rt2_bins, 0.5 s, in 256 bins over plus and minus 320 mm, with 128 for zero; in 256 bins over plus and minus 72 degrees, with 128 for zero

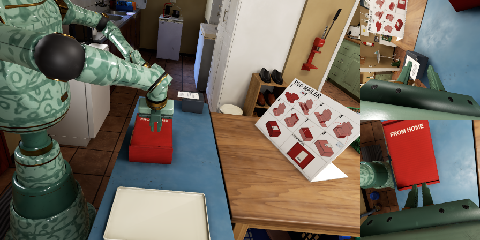R 505 -129 157, 2 30 -95, 100 2 3, 12. L 530 311 131, 82 -17 -55, -57 -5 -82, 40. Base. Camera 522 -878 628, 8 86 -50, 99 -2 12

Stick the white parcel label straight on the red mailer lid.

0 129 127 128 128 128 128 227 139 149 116 132 100 122 163 128 128 128
